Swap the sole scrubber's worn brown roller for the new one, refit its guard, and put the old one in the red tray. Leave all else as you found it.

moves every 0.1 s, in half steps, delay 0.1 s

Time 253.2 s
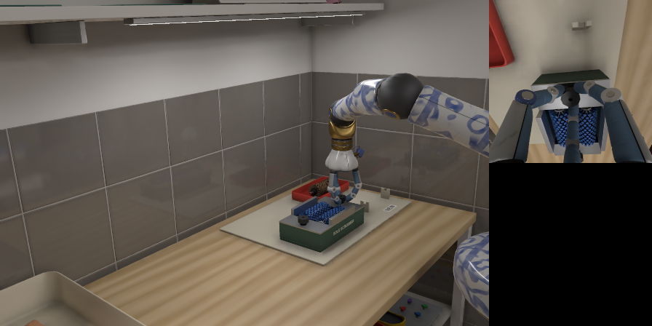C517 R567628579500600500523500403025t500480646i520504646m486515646e581542501

R500500498498492500500t500498500i500502500m497500500
R500500500500486500500t500496500i502503500m496502500e498504499
R500498500502458500500t500491500i506508500m491502500
R500500500500420500500t500493500i506510500m492501500
R502500500500398500500i504507500m494499500
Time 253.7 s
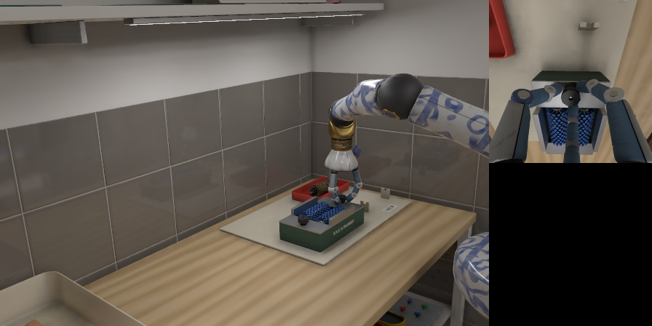C517 R566628578500600500546500411037t500473646i524509646m479516646e582541502

R500498500500392500500i501503500m497499500
R500498500500422500500i500501500m498499500
R500500500500468500500
R500500500
hold
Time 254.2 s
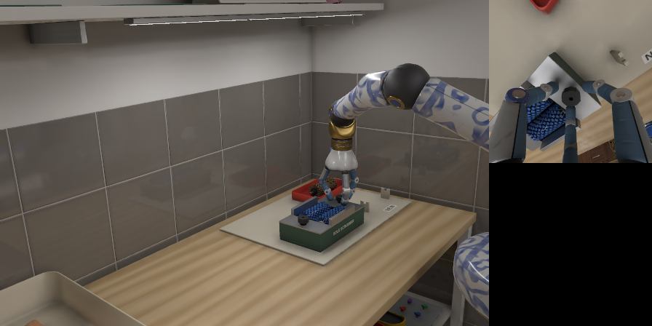C517 R567628578500600500590500457044t500471646i526515646m474515647e585538504

Rt500501500m501499500
Rt500506500i495498500m506497500
R500500500500502500500t500511500i490495500m510494500
R500500500500504500500t500511500m510494500
R500498500500504500500t500505500i495497500m505497500
R500498500500508500500t500500499i499499499m502499499
